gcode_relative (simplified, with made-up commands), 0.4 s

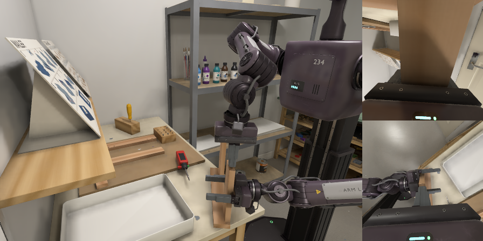R 519 100 240, 0 1 -100, 86 -50 0, 0. L 565 56 131, 88 -47 3, 47 88 0, 80. Base. Camera 861 525 574, -36 -86 -36, -92 39 -1

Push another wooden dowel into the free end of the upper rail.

T1 G91 G1 X1.5 Y0.7 Z29.1
T2 G91 G1 X-18.3 Y11.4 Z-0.6
